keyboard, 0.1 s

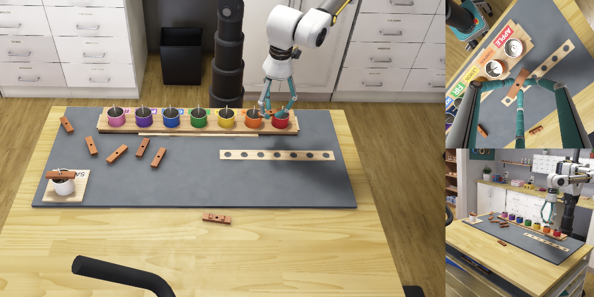R 172 819 932, 0 100 -1, 28 -1 -96, 23, tips 0 -20 199, 14 9 199, -14 9 198. Base. Camera 1818, 2 72 69, 100 -3 0

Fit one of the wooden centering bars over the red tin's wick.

> d10 f1 w15 e4 x15
